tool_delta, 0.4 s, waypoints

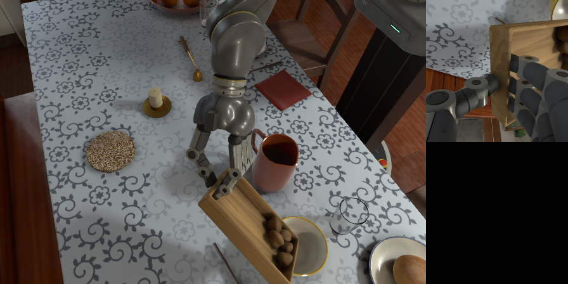R 16 569 297, -10 82 -56, 91 -15 -38, 1, tips 0 -10 174, 30 12 178, 0 14 179, -30 15 180. Camera 800, 1 83 56, 100 -2 0

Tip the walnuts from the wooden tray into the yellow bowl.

R499500499499500501499t500517493i500486494m500484492r500481491
